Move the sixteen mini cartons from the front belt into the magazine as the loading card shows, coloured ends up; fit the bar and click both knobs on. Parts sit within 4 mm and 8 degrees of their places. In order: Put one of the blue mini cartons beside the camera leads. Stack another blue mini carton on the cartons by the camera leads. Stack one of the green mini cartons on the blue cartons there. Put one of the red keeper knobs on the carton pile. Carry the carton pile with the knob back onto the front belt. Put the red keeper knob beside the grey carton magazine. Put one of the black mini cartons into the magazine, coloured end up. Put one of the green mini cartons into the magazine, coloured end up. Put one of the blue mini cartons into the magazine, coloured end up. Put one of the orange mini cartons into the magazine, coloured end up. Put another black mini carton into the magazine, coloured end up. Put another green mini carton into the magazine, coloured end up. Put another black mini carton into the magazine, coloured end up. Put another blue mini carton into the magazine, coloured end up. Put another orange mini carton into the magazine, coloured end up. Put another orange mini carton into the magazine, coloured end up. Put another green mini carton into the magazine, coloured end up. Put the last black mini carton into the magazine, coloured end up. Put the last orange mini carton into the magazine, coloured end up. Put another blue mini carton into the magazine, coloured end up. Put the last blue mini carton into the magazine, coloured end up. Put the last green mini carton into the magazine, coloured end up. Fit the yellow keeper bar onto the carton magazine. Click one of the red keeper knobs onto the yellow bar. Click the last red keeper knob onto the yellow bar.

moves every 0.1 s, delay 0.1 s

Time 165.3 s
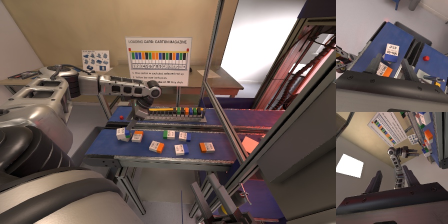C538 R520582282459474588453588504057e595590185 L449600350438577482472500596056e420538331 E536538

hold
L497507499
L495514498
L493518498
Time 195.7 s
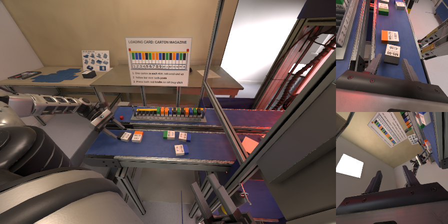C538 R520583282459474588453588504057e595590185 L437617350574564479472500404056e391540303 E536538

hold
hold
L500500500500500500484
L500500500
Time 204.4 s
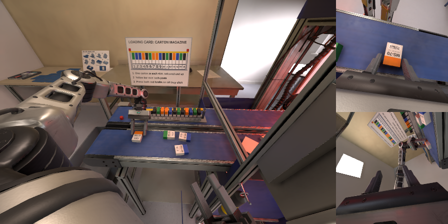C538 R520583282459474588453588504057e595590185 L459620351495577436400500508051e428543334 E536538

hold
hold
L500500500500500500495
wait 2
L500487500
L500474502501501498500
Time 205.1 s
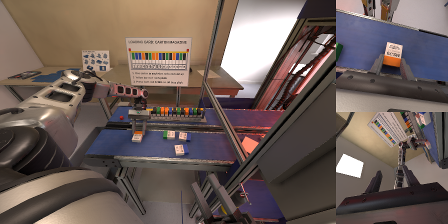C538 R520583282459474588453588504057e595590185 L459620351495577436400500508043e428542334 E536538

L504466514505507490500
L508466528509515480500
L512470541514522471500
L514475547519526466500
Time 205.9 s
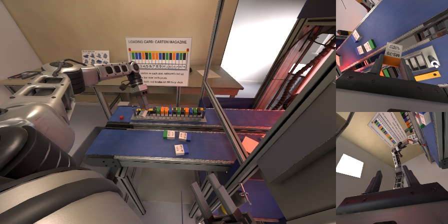C538 R520582282459474588453588504057e595591185 L468596379530589466442545568043e423536332 E536538

L508483527530525466500
L506486519532523467500
L503489511533520470500
L501494504530516474500
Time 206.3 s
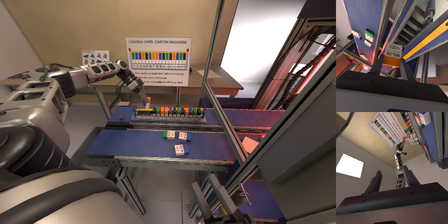C538 R520582282459474588453588504057e595590185 L471589389563577488491523597043e416538329 E536538

L501504500519510483500
L503513499508504493500
L503512500502501498500
hold
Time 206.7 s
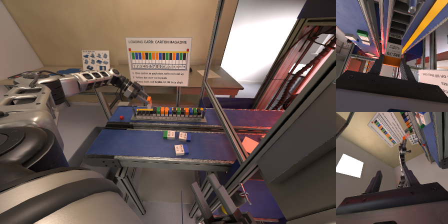C538 R520582282459474588453588504057e595590185 L472592390577564496505500600043e410541324 E536538

hold
hold
L501510500
L501521500
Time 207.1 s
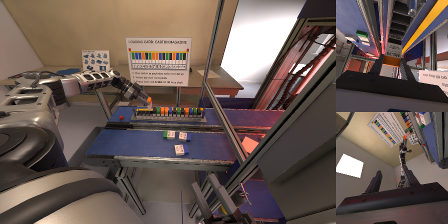C538 R520582282459474588453588504057e595590185 L472593390577564496505500600043e410542324 E536538

L501526501
L500524501
L500520500
L500517500
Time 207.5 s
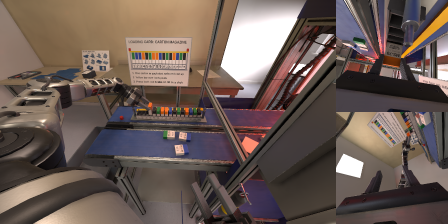C538 R520582282459474588453588504057e595590185 L472603390577564496505500600043e412545326 E536538

L500515500
L500514500
L500509500
hold
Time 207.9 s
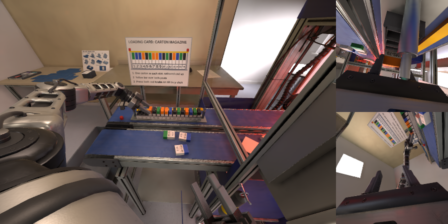C538 R520582282459474588453588504057e595590185 L472609390577564496505500600043e414548327 E536538

hold
L500500500500500500514
L500500500500500500513
hold
hold
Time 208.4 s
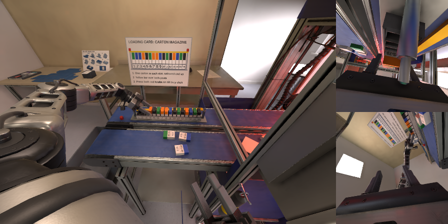C538 R520582282459474588453588504057e595590185 L472609390577564496505500600056e415548327 E536538

L499498500
L495487500
L492475499500500501500
L501471490501501504500
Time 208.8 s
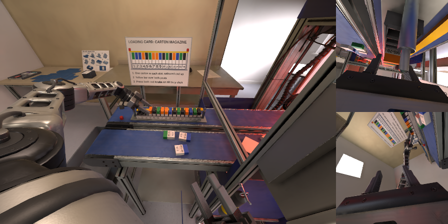C538 R520582282459474588453588504057e595590185 L471606390577564496505500600056e414547326 E536538

L515476480501502507500
L531488470501503510500
L542498463501504512500
L547503460502505513500
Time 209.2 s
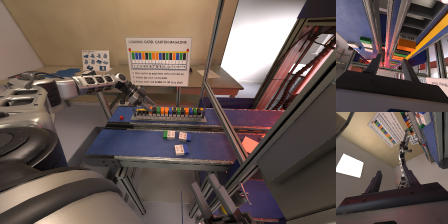C538 R520582282459474588453588504057e595590185 L479598380568573495508499600056e407542322 E536538

L547503460502504513504
L547503460501504513500
L547504460501504513500e526497519
L547503461502504513497
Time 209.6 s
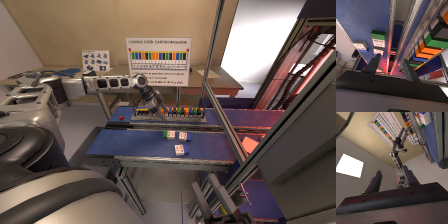C538 R520582282459474588453588504057e595590185 L499599363553585493515499599060e411541325 E536538

L545504463502504512500
L534514471501503510500
L523523482500502506500
L511522492
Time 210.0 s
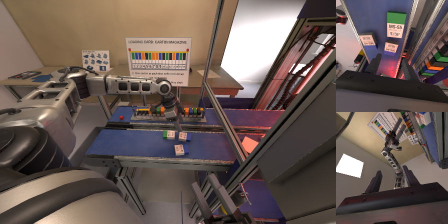C538 R520582282459474588453588504057e595591185 L516603349538592493520499598057e425541333 E536538

L504515497500500501500
L501507499
hold
hold
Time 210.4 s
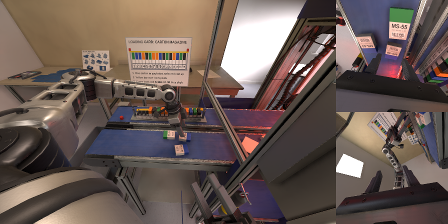C538 R520582282459474588453588504057e595591185 L518609348536593493520500598057e430543335 E536538

hold
L502507500
L504515500
L506520499
L505520499e508505502
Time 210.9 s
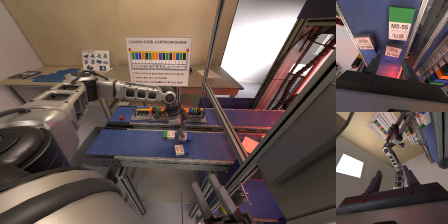C538 R520582282459474588453588504057e595590185 L519612348536593493521500598057e431544335 E536538

L505518499500499499500e508504502
L504514500
L502509499500500500500
hold
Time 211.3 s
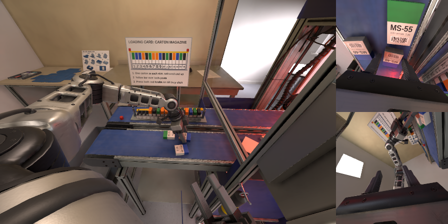C538 R520583282459474588453588504057e595590185 L521620348537593493520500598057e434546336 E536538

hold
L500499500500500500481
hold
hold
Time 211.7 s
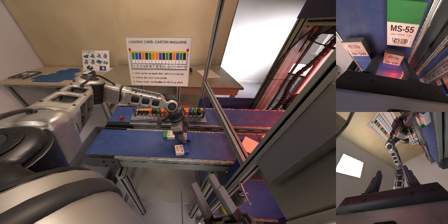C538 R520582282459474588453588504057e595590185 L521620347537593493520500598057e434547336 E536538

L500500500500500500491
hold
hold
L500486500
L501473500500503500500
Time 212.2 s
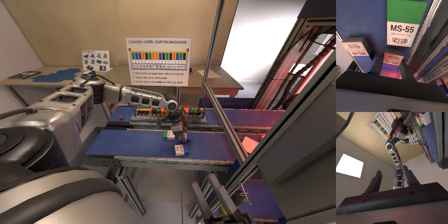C538 R520582282459474588453588504057e595590185 L521620347537593492520500598043e434547336 E536538

L506475499500520500500
L511486498500538500500
L514494497500549500500
L514498497500553500500e543503507
